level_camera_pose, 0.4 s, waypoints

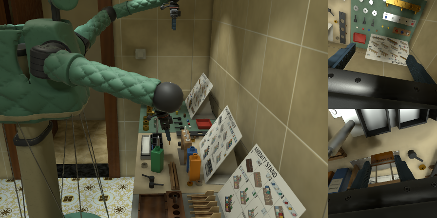R 35 723 1476, 25 97 1, -5 0 100, 51. L 70 171 2071, 0 100 0, -4 0 100, 110. Base. Camera 835, 0 35 94, 100 -1 0
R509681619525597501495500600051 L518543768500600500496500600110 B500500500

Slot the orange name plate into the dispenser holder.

R488681653526597501495500600041 L517543768500600500496500600110
